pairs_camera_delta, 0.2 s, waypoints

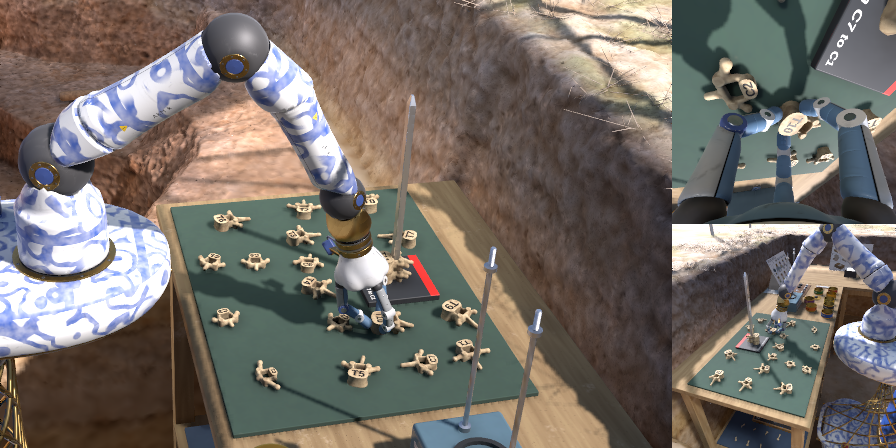R 64 163 1827, 21 82 53, 97 -23 -3, 29, tips 0 -11 146, 25 14 146, -25 14 146. Base. Camera 1110, 6 -85 -52

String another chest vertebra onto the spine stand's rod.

position x=+1 y=-13 z=-8 grip=-15 thumb thumb_x=+0 thumb_y=+11 thumb_z=-6 index index_x=-15 index_y=-9 index_z=-7 middle middle_x=+16 middle_y=-9 middle_z=-7 | base forward=+0 left=+0 turn_left=+0.0
